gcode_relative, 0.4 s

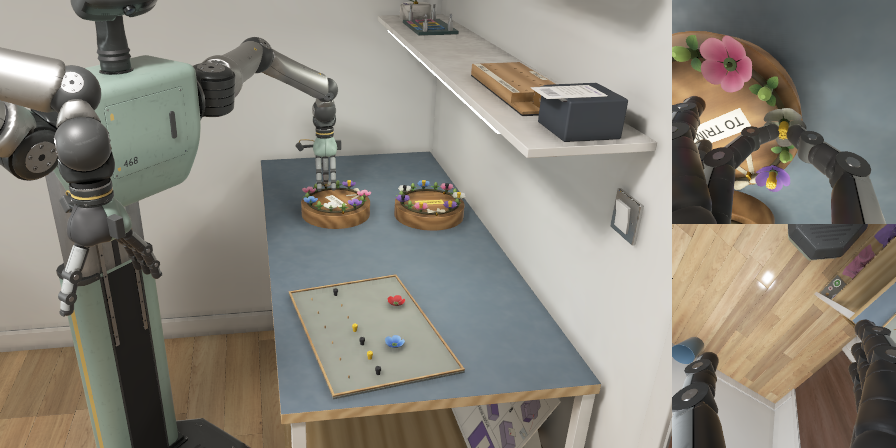R 420 -325 393, 0 0 -100, 0 100 0, 126, tips 0 -75 145, 23 74 147, 0 74 147, -23 74 147. L -25 795 87, 4 -4 -100, -64 77 -6, 6, tips 0 12 144, 23 -80 144, 0 -12 145, -23 -80 144. Base. Camera 1249 -820 944, -54 71 -45, 80 60 -1

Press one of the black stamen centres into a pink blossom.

T1 G91 G1 X0.2 Y-1.1 Z-0.3
T2 G91 G1 X-0.5 Y-0.6 Z-5.6 A-0.3 B-0.4 C0.0 S0.0
T2 M100 (thumb) 0.0 -1.1 -0.8
T2 M100 (index) 0.0 0.7 1.1
T2 M100 (ring) 0.0 1.1 0.4
